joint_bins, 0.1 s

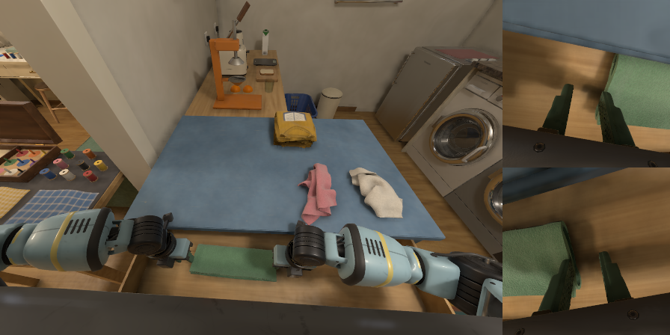R joints 67 36 -84 118 47 -79 81, 323 -92 708, 0 15 -99, -1 -99 -15, 31. L joints 82 59 -102 122 55 -58 71, 328 232 708, 0 -16 -99, 0 -99 16, 31. Torso joints 426. Base. Head 3 48. Camera 182 4 1333, 67 3 -74, 5 -100 0

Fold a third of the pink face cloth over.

134 128 128 134 134 120 132 76 133 130 130 135 131 119 130 77 128 128 128 128 128 128
